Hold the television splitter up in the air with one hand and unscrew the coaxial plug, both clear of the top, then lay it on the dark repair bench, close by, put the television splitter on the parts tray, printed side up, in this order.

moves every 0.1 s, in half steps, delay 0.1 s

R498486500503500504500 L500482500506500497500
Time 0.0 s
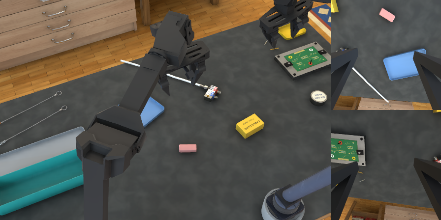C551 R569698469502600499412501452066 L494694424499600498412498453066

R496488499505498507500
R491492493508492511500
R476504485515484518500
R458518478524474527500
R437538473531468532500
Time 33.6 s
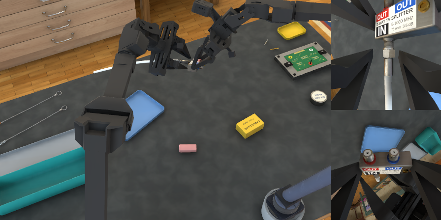C551 R506697452431570481470448420054 L501707458561577518472541413030

R505466520431508528500 L503458492569488474500
R501470520421510529500 L503460490575486471500
R501470518418510532500 L506458487575484471500
R501478518413510531500 L508456485574484469500
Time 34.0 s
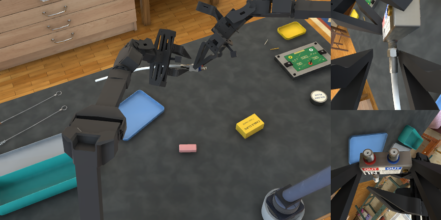C551 R507696454423550461476420444054 L502706457569558543481572433030

R503480518414508533500 L508454483572484467500
R503478520414508533500 L507458481570484468500
R503476522414510533500 L506468483568482466500
R503478520416510532500 L500472486568482466500
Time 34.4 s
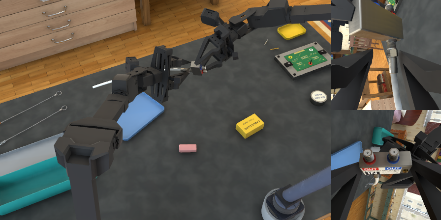C551 R507696455417522449487403481054 L503705455572532561492592461030

R504480516416508532500 L498470488568484466500
R506482511420508532500 L493478491566484468500
R506482511427506529500 L490476489561486471500
R505484505439504525500 L493474491553488476500
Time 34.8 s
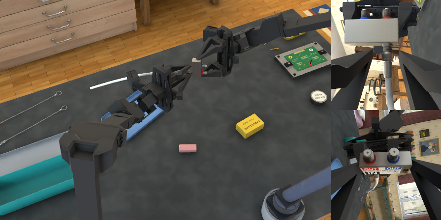C551 R508696458414482452503405531054 L503702453568492572510599502030

R504484499454502521500 L497470494542492482500
R504484497470502514500 L500470498531494488500
R502482498 L502472500
hold
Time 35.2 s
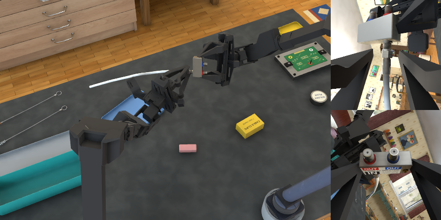C551 R508697459416464460512415552054 L502701452563472572518596522030

L504476501510500497500
R501482496
hold
L504476501508500497470
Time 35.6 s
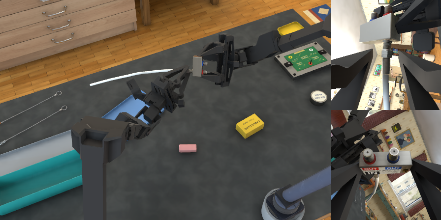C551 R508696459416463461513416553054 L502701452563470572519595524030

hold
hold
hold
hold
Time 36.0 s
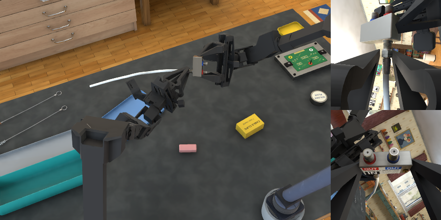C551 R508696459416463461513416553054 L502701452562470572519595524011

hold
R501474496503498506500 L504474499504502499500
R502456498513500506500 L502472498498504500500
R502446498529500504500 L502468500486506504500
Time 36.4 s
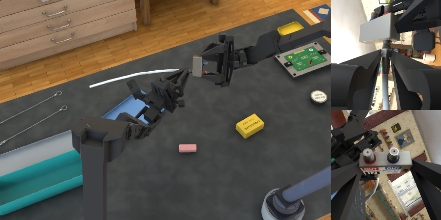C551 R508696459416463461512416553054 L502701452563470572519595523010

R499438494548498499500 L503460506473508510500
R499434492564498495500 L506454511462510514500
R499438490575496489500 L504460516450512519500
R498442488581496484500 L505464518445512522500
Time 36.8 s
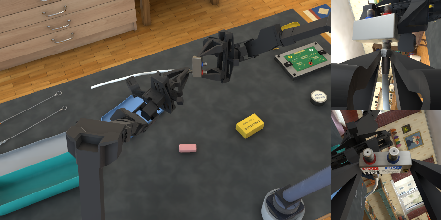C551 R508696459414475455507408538054 L502702453566485573516599506010

R495444482584496482500 L503466518443512526500
R495446480586496482500 L501474518443510528500
R495448480589496483500 L495484521442512531500
R495448480589496483500 L491488521442512533500
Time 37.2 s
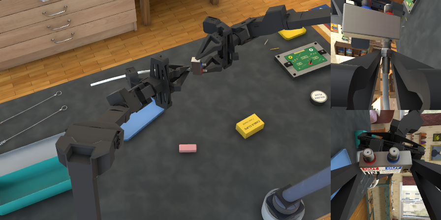C551 R507695457415513449489401492054 L503704455572524565504592462010

R495448480589494483500 L487486522442514533500
R495454480589494483500 L485486522442514533500
R495456480589494483500 L483484521440514533500
R495460480585494484500 L484478518444514532500
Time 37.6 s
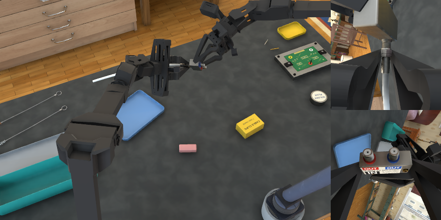C551 R507695456420543458477414455054 L503706457571552548491574433010

R493472483577494485500 L488474512450512529500
R494476485563494487500 L491472509459510524500
R494474487548494493500 L495470505472508518500
R495472491532496497500 L499472504484506512500
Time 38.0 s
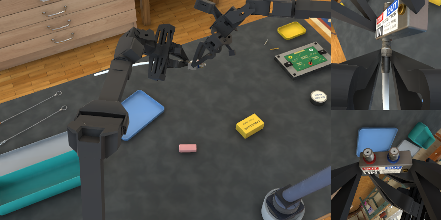C551 R506696455429568481468445423054 L501706459562575520476543413010

R493474493518496501500
R493472495
hold
hold
